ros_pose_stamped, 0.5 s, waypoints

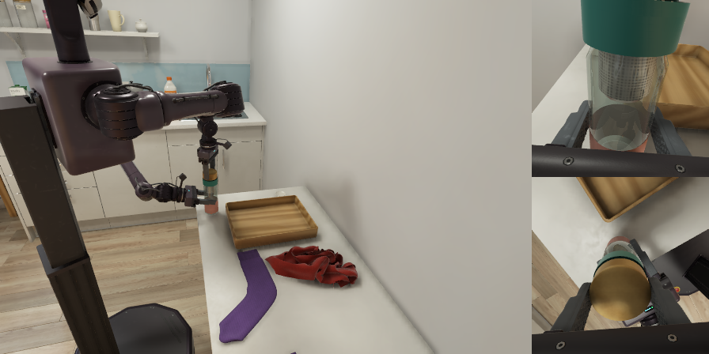R 463 25 205, 0 0 -100, -82 -58 0, 61. L 468 23 76, 86 -45 -25, -46 -89 0, 61. Base. Camera -145 -933 794, 62 63 -47, 73 -69 5
right_pose: {position: {x: 0.4634, y: 0.0252, z: 0.2048}, orientation: {x: -0.888, y: 0.460, z: 0.003, w: 0.000}}
right_gripper: {position: 0.0608}
left_pose: {position: {x: 0.4676, y: 0.0229, z: 0.0761}, orientation: {x: 0.767, y: -0.188, z: 0.596, w: 0.144}}
left_gripper: {position: 0.0606}
base: {forward: 0.0000, left: 0.0000, turn_left: 0.000}

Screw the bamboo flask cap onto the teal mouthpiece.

right_pose: {position: {x: 0.4640, y: 0.0248, z: 0.2026}, orientation: {x: -0.547, y: 0.837, z: 0.000, w: -0.004}}
right_gripper: {position: 0.0509}
left_pose: {position: {x: 0.4675, y: 0.0236, z: 0.0763}, orientation: {x: 0.766, y: -0.187, z: 0.598, w: 0.145}}
left_gripper: {position: 0.0505}
